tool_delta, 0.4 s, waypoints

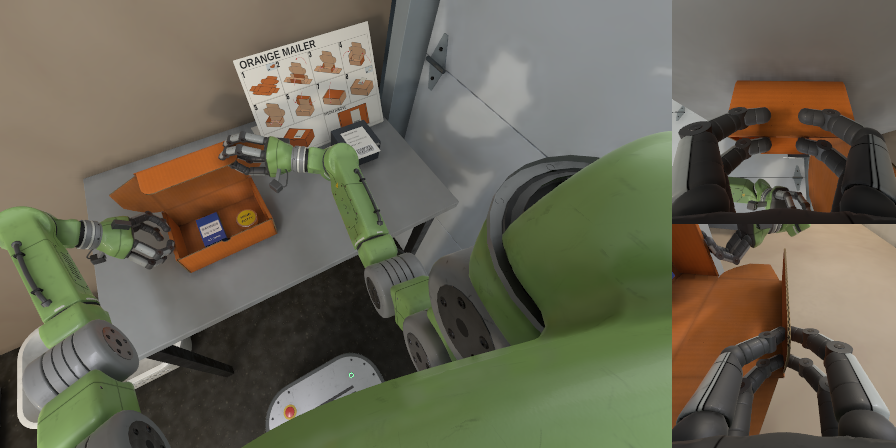R -246 515 490, -100 -6 6, 5 -99 -9, 0, tips 18 -3 145, 18 9 146, -18 7 145, -18 -6 146. L -413 672 347, 56 77 31, -47 -1 88, 26, tips 18 21 131, 18 -21 130, -18 -21 131, -18 21 131. Base. Camera 1543, 0 86 51, 100 0 0

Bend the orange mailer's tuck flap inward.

R499491500492499488500t500523485i500463473m500465476r500537473 L504498507502500500501t500500499i500499500m500497504r500504503 B500500500
